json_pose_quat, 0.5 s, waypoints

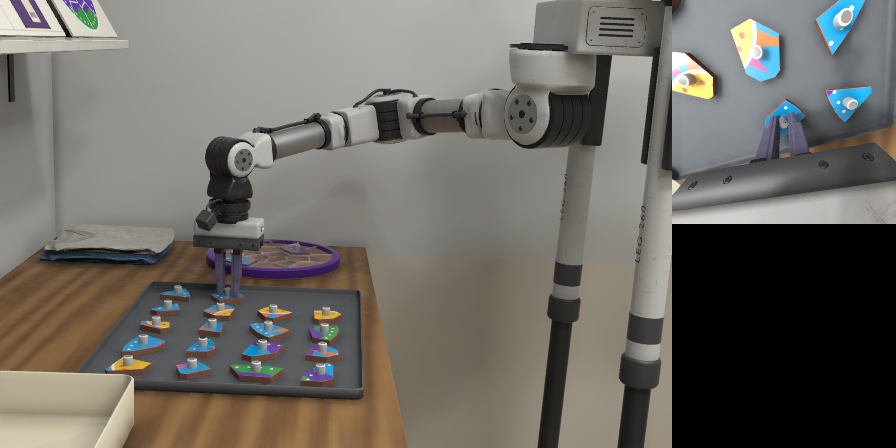R 735 -106 766, 0 0 -100, 98 -22 0, 13. Base. Camera 730 1363 1184, -12 -97 -20, -99 11 4
{"arm": {"position": [0.735, -0.106, 0.766], "rotation": [0.002, 0.781, 0.625, 0.001], "gripper": 0.013}, "base": [0.000, 0.000, 0.000]}

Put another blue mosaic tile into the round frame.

{"arm": {"position": [0.734, -0.110, 0.785], "rotation": [0.002, 0.787, 0.616, 0.001], "gripper": 0.000}}
